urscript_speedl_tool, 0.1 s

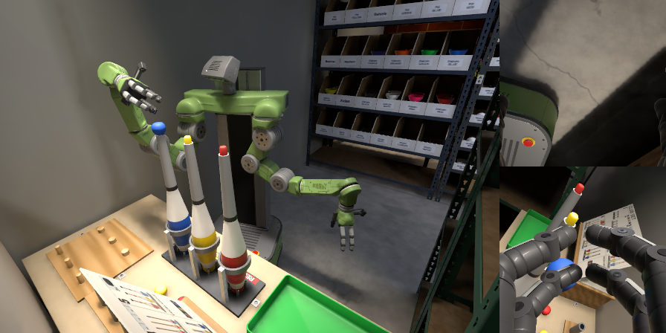R -300 157 749, 70 26 -66, -45 -56 -70, 6, tips 19 -12 146, 18 10 145, -18 10 145, -18 -8 145. L 376 809 862, 0 100 0, 0 0 -100, 126, tips 18 74 147, 18 -74 147, -18 -74 147, -18 74 147. Base. Camera 1341, -2 45 89, 100 5 0

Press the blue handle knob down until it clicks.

speedl(in_tool([0.002, 0.019, 0.035, 0.11, -0.16, 0.64]), a=5) # right
rq_move(252) # right
set_thumb([0.000, 0.050, -0.029]) # right
set_index([0.000, -0.071, -0.030]) # right
set_middle([0.000, -0.069, -0.030]) # right
set_ring([0.000, 0.070, -0.027]) # right
speedl(in_tool([0.000, 0.000, 0.000, 0.00, 0.00, 0.00]), a=5) # left
rq_move(0) # left
set_thumb([0.000, 0.000, 0.000]) # left
set_index([0.000, 0.000, 0.000]) # left
set_middle([0.000, 0.000, 0.000]) # left
set_ring([0.000, 0.000, 0.000]) # left
set_base([0.000, 0.000, 0.00])
